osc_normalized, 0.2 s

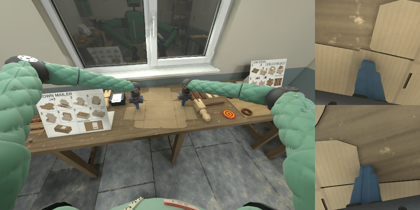R 852 -235 12, 0 0 -100, 9 -100 0, 0. L 805 174 15, 0 1 -100, 1 -100 -1, 0. Base. Head 0 43. Camera 146 -1 670, 73 0 -69, 0 -100 0

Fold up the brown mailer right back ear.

[-0.010, 0.029, 0.026, 0.004, -0.147, -0.002, 1.00, 0.000, 0.000, 0.000, 0.000, 0.000, 0.000, 1.00, -0.001, 0.000, -0.002, 0.000, 0.000]
